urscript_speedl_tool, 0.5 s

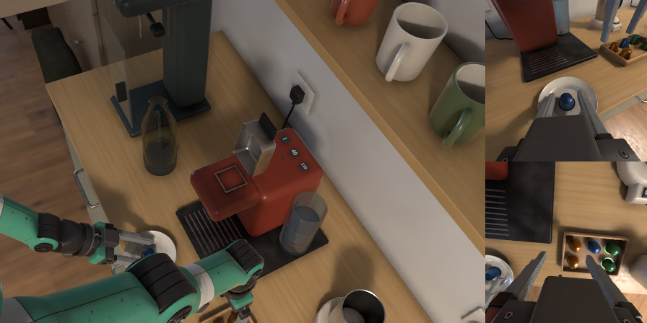R 91 1074 338, 0 100 0, 49 0 -87, 80. L -90 1115 467, 80 59 12, 14 0 -99, 44. Base. Camera 1146, 9 83 54, 99 -11 0

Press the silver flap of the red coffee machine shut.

speedl(in_tool([0.000, 0.000, 0.000, 0.00, 0.00, 0.00]), a=5) # right
rq_move(0) # right
speedl(in_tool([0.142, -0.001, -0.098, -0.02, 0.03, 0.02]), a=5) # left
rq_move(114) # left
set_base([0.000, 0.000, 0.000])
